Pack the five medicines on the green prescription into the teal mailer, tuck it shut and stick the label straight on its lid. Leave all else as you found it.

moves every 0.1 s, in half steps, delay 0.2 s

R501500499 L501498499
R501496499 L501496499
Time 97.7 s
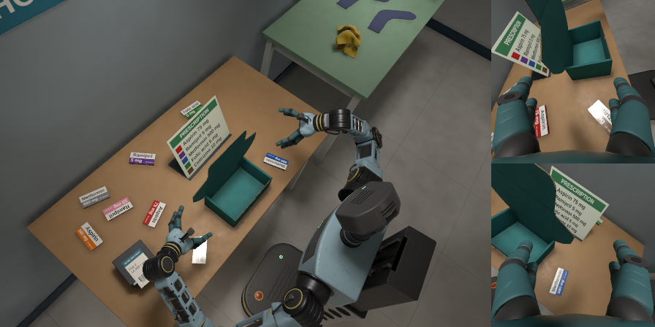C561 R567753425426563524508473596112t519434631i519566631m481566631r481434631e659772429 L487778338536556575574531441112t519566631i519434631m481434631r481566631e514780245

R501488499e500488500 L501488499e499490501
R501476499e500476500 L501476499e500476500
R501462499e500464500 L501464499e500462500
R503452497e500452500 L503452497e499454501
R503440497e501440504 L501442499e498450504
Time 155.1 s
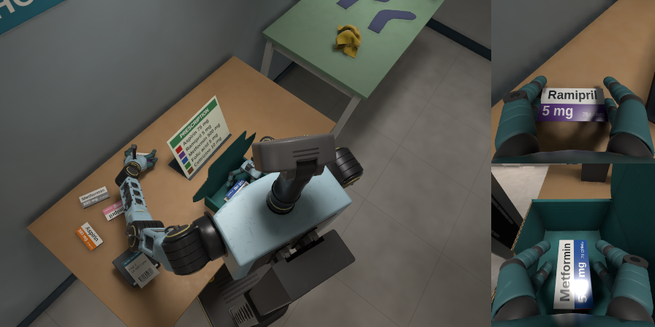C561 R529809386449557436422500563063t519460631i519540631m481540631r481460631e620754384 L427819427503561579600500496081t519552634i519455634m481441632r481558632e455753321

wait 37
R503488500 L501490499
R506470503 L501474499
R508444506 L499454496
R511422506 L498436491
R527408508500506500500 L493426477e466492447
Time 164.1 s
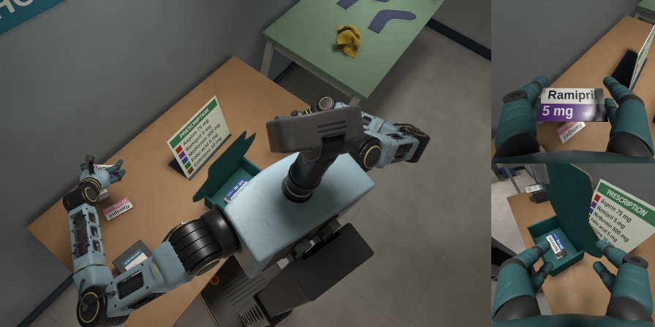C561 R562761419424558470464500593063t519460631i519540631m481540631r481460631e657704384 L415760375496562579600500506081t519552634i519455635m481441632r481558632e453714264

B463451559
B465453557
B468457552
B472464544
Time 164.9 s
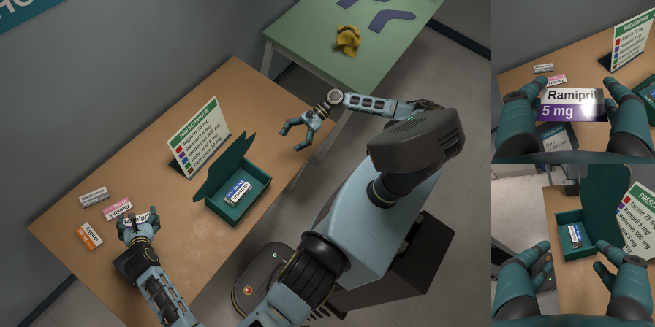C561 R576761418435557450439500579063t519460631i519540631m481540631r481460631e674705410 L447758334473561574594500533081t519552634i519455635m481441632r481558632e512715238

hold
hold
hold
hold
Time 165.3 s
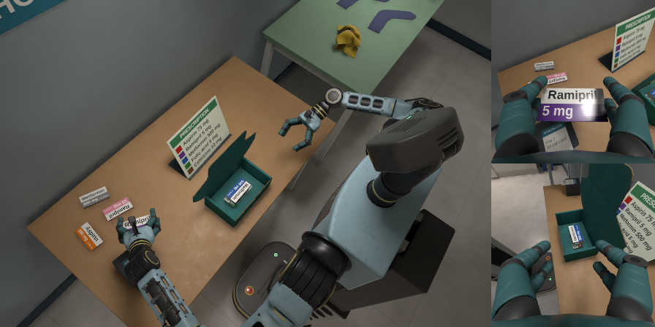C561 R574761418435558450439500579063t519460631i519540631m481540631r481460631e674705411 L445760334474562574594500534081t519552634i519455635m481441632r481558632e512715238

hold
hold
hold
hold
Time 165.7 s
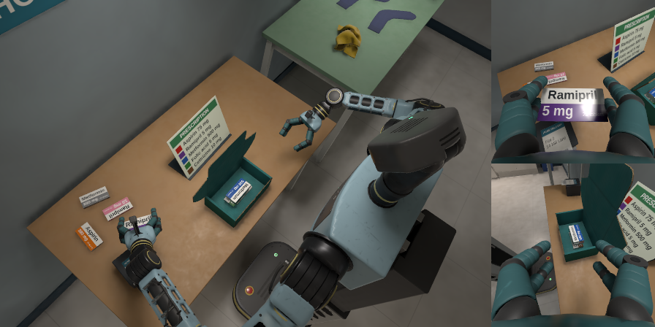C561 R575761418435557450439500579063t519460631i519540631m481540631r481460631e674705410 L446759334474562574594500534081t519552634i519455635m481441632r481558632e512715238

hold
hold
R478498512505496493500t500507500i500493500m500493500r500507500 L530482516500496500500
R452496528511490485500t500512500i500488500m500488500r500512500 L557468532499492499500
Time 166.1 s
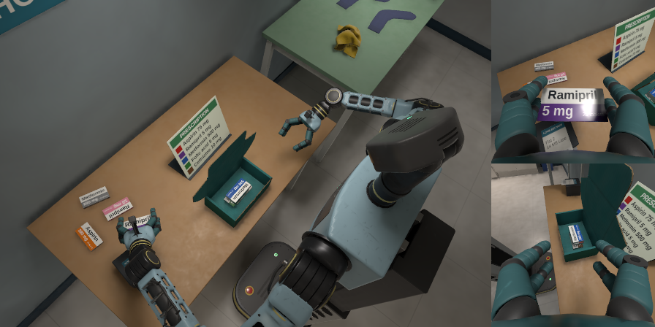C561 R575761418435557450439500579063t519460631i519540631m481540631r481460631e674704410 L446759334474562574594500534081t519552634i519455635m481441632r481558632e512715238

R430492542518486478500t500512500m500488500r500512500 L584460548499490499500
R421488550522484477500t500501500i500498500m500498500r500502500 L599464555499488499500
R416486550525482477500t500505499i500492499m500492499r500507499 L612470557499486499500
R414482549526480479500t500504500i500495500m500496500r500505500 L619480553499484501500
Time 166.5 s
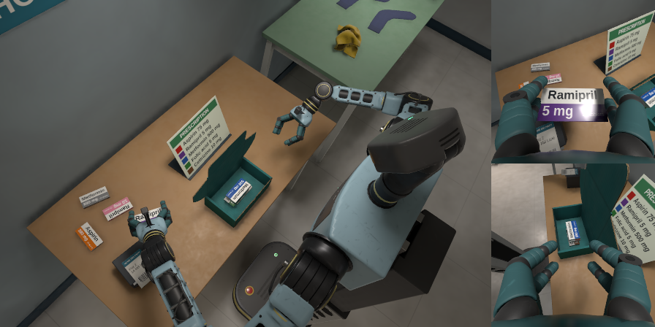C561 R564761424446568451433501574042t519471631i519530631m481529631r481470631e662707419 L458754341470563572592500539081t519552634i519455635m481441632r481558632e514715236

R417482543528482477500t500504499i500495499m500495499r500505499 L621492549499482501500
R425486536526484479500t500502500i500498500m500498500r500502500 L621504546501480501500
R434504520523486484500t500503499i500494499m500495499r500505499 L621516544501480501500
R447520505517490489500t500499500i500500501m500501500r500500501 L621524544503480503500
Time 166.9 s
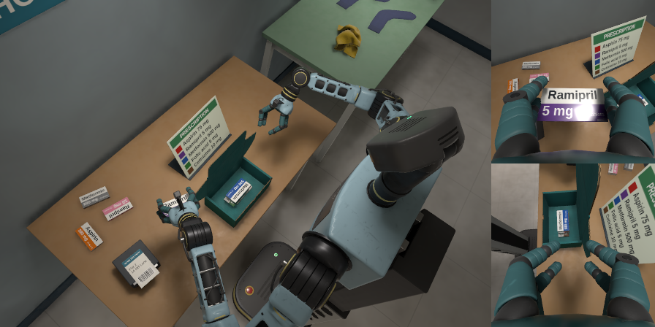C561 R550759432462582457425500566034t519474631i519525631m481525631r481474631e642713425 L479752351462563567587501549081t519552634i519455635m481441632r481558632e525728242

R469520496t500500501i500501500m500500501 L621530544501482504500e601558554
R487510495t500499501 L620530545501482504500e604548554
R499502496503500500500i500501500 L617532551504482504500e602538558
L611534559504484504500e598528562
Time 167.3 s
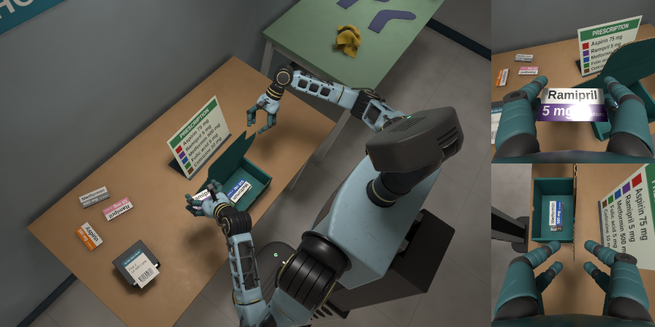C561 R543762433468586461422499562034t519475631i519525631m481525631r481475632e632715425 L500757359453562563581502559081t519552634i519455635m481441632r481558632e543739251

L599546567507490505500e584518562
L586560570506494503500e567512558
L575578567504498502500e551508556
L565588562504500502500e539504554
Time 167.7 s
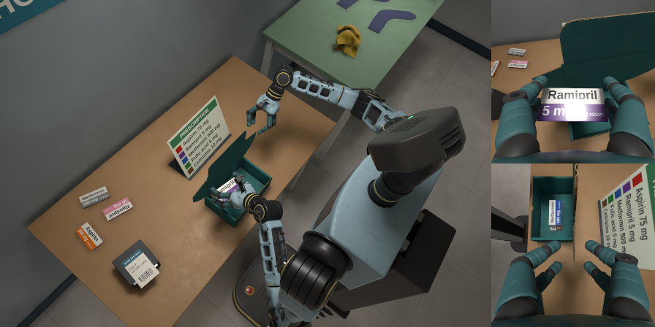C561 R543762433468587462422499562034t519475631i519525631m481525631r481474632e632715425 L518765371446559560576502565081t519552634i519455635m481441632r481558632e559743262

R500498497 L553598558503500500500e527502554
L540600553504500499500e517502557
L521596546e503504557
L505584536
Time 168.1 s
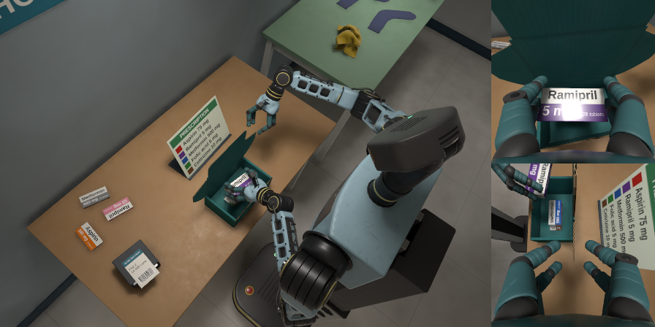C561 R543762433468587462422499562034t519475631i519525631m481525631r481474632e632715425 L529784384445557561575501566081t519552634i519455635m481441632r481558632e565744273

L495556518
hold
L496508496
hold
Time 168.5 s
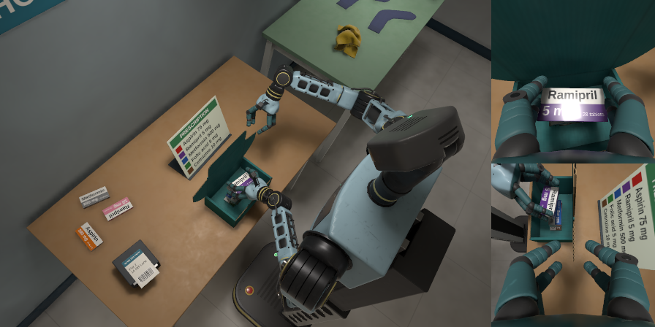C561 R543762433468587462422499562034t519475631i519525631m481525631r481474632e632715425 L529793388446557562575500566081t519552634i519455635m481441632r481558632e565744279

hold
hold
hold
L497500497
L496500498
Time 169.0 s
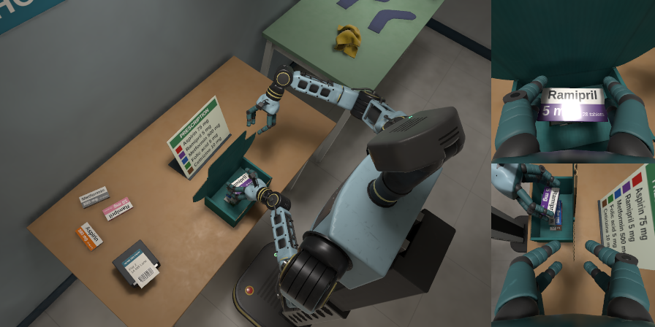C561 R543762433468587462422499562034t519475631i519525631m481525631r481474632e632715425 L529793388446557562575500566081t519552634i519455635m481441632r481558632e564744279

R500498494 L497500497
hold
hold
hold
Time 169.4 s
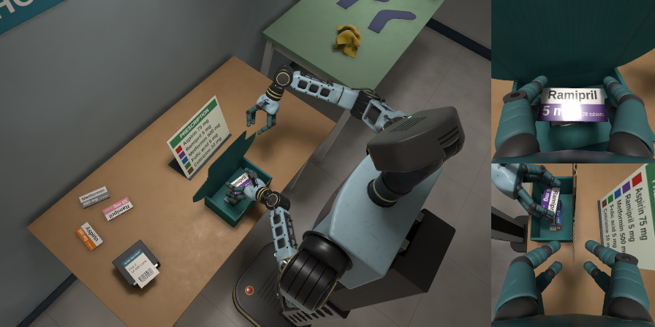C561 R543762433468587462422499562034t519475631i519525631m481525631r481474632e632715425 L529793388446557562575500566081t519552634i519455635m481441632r481558632e564744279

L503516506
L504532513500498500500
L499548514
L497554511
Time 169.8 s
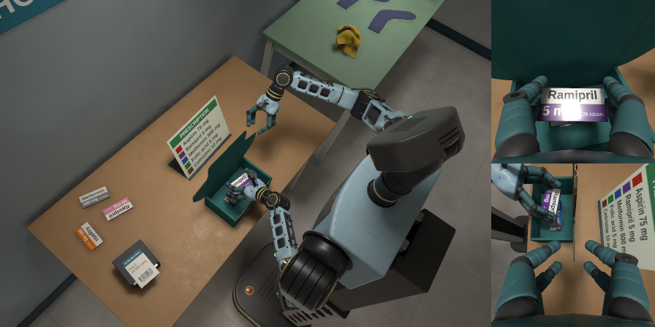C561 R543762433468587462422499562034t519475631i519525631m481525631r481474632e632715425 L529796389446557561575500566081t519552634i519455635m481441632r481558632e564744281

L497552503
L499540499
L499524496
hold
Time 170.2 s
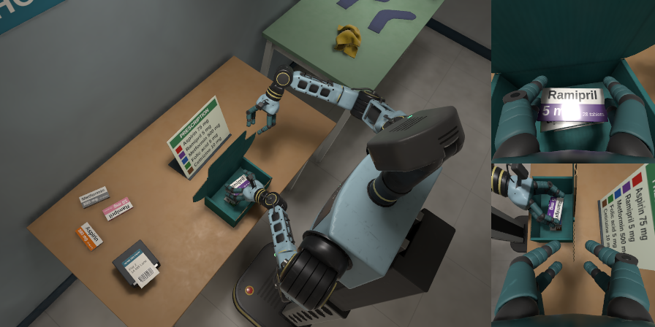C561 R543762433468587462422499562034t519475631i519525631m481525631r481474632e632715425 L529805390445557561574500567081t519552634i519455635m481441632r481558632e563744286

hold
hold
hold
hold
